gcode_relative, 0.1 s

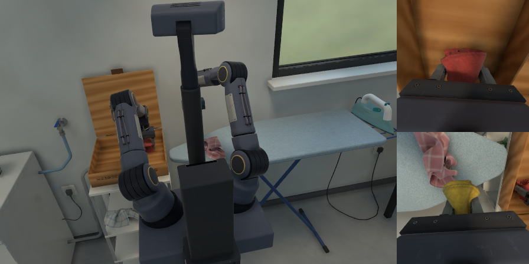R 539 -76 1022, 0 0 -100, 0 100 0, 28. L 606 193 863, 0 1 -100, -1 100 1, 62. Base. Camera -713 85 1745, 84 -12 -53, -18 -98 -7

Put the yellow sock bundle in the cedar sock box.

T1 G91 G1 X0.0 Y0.0 Z0.0 A0.0 B0.0 C0.0 S26.7
T2 G91 G1 X0.3 Y0.6 Z0.3 A0.0 B0.0 C0.0 S69.6
